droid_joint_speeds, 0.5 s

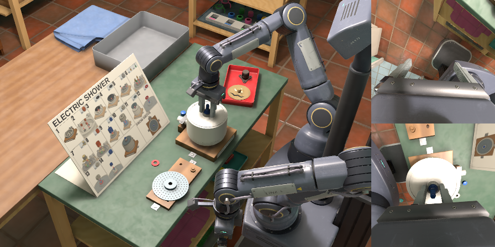R joints -1 40 51 93 -43 81 -23, 414 -11 143, 0 0 -100, 100 -5 0, 33. L joints 17 -37 -20 135 -30 70 -2, 130 370 113, 0 0 -100, 42 -91 0, 110. Torso joints 416. Base. Camera -177 1031 1277, 39 -59 -71, -84 -55 0

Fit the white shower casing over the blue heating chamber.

[0.00, 0.00, 0.00, 0.00, 0.00, 0.00, 0.00, 0.60, 0.00, 0.00, 0.00, 0.00, 0.00, 0.00, 0.00, 0.00, 0.000, 0.000, 0.000, 0.000]
